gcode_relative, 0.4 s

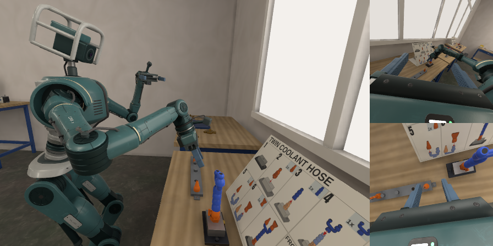R 516 -366 169, 41 -14 -90, -32 -95 0, 50. L 409 130 461, 30 -95 -7, -95 -30 4, 110. Base. Camera 285 -912 455, 28 93 -24, 96 -28 3

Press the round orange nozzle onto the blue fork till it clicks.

T1 G91 G1 X-1.4 Y34.0 Z-63.4 A0.2 B0.2 C0.4 S50.5
